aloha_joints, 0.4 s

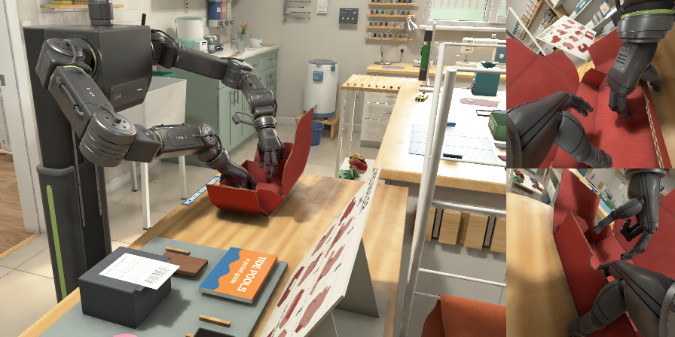R joints 62 37 -94 111 30 -54 56, 463 -31 13, 2 2 -100, 82 57 2, 67, tips 13 -2 105, 20 78 105, 6 77 104, -8 34 54, -18 33 49. L joints 69 36 -86 97 66 -48 10, 529 40 73, 0 0 -100, -59 81 0, 70, tips 12 2 104, 20 -80 106, 5 -80 106, -8 -34 56, -18 -33 50. Torso joints 759. Base. Camera 879 -1169 535, -29 89 -34, 95 31 2
[1.209, 0.626, -1.493, 1.695, 1.157, -0.836, 0.181, 0.87, 0.012, 0.002, 0.104, 0.020, -0.080, 0.106, 0.005, -0.080, 0.106, -0.008, -0.034, 0.056, -0.018, -0.033, 0.050, 1.087, 0.641, -1.642, 1.937, 0.520, -0.940, 0.986, 0.83, 0.013, -0.002, 0.105, 0.020, 0.078, 0.105, 0.006, 0.077, 0.104, -0.008, 0.034, 0.054, -0.018, 0.033, 0.049, 0.759, 0.000, 0.000, 0.000]

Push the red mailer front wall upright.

[1.272, 0.670, -1.446, 1.698, 1.412, -0.896, -0.129, 0.87, 0.012, 0.002, 0.104, 0.020, -0.080, 0.106, 0.005, -0.080, 0.105, -0.008, -0.034, 0.055, -0.018, -0.033, 0.050, 1.088, 0.633, -1.651, 1.911, 0.548, -0.936, 0.971, 0.83, 0.013, -0.001, 0.105, 0.020, 0.079, 0.105, 0.005, 0.076, 0.106, -0.008, 0.034, 0.055, -0.018, 0.033, 0.049, 0.758, 0.000, 0.000, 0.000]
